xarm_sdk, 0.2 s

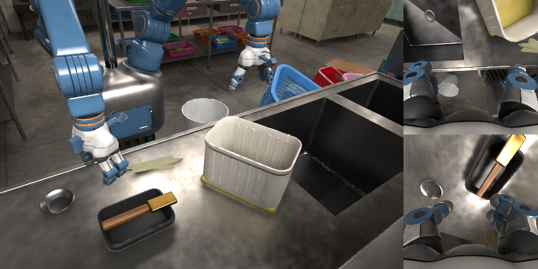R 602 -201 202, 0 -2 -100, 90 43 -1, 55, tips 0 -39 115, 15 39 117, -15 39 117. L 507 307 263, 0 0 -100, 0 -100 0, 115, tips 0 72 116, 15 -71 117, -15 -71 117. Camera 1078 -242 623, -67 44 -60, 52 85 4
right.set_servo_cartesian([601.8, -200.6, 202.2, -179.5, 1.1, 115.6])
right.set_gripper_position(411)
right.move_thumb(0.0, -39.2, 115.1)
right.move_index(15.3, 38.8, 116.9)
right.move_middle(-15.3, 38.8, 116.9)
left.set_servo_cartesian([506.9, 307.4, 263.2, 180.0, 0.0, 0.0])
left.set_gripper_position(850)
left.move_thumb(0.0, 72.0, 115.6)
left.move_index(15.2, -70.7, 117.3)
left.move_middle(-15.2, -70.7, 117.3)

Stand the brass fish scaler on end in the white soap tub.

right.set_servo_cartesian([618.4, -200.5, 186.8, -179.5, 1.1, 106.6])
right.set_gripper_position(449)
right.move_thumb(0.0, -42.5, 115.2)
right.move_index(15.3, 41.0, 117.0)
right.move_middle(-15.3, 41.0, 117.0)
left.set_servo_cartesian([507.0, 307.3, 263.1, 180.0, 0.0, 0.0])
